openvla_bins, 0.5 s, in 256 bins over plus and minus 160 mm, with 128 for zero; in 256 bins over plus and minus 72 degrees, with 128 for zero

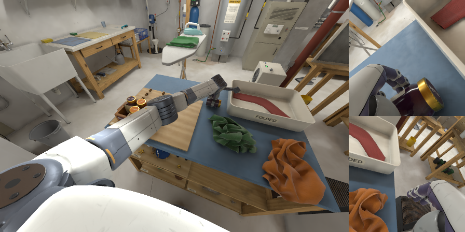R 518 85 329, 0 68 74, 76 -48 44, 96, tips 15 -12 123, 21 106 124, 4 106 125, -13 107 122, -28 104 102. L 258 -95 780, 0 68 73, -31 70 -65, 53, tips 15 -12 124, 24 -79 125, 6 -80 125, -10 -40 65, -21 -39 58. Camera 543, 0 -68 -74

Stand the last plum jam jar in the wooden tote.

128 128 128 128 128 128 255 128 128 128 128 128 128 128 128 128 128 128 128 128 128 128 113 119 104 129 130 131 98 128 126 127 128 131 128 127 131 127 128 128 125 128 128 126
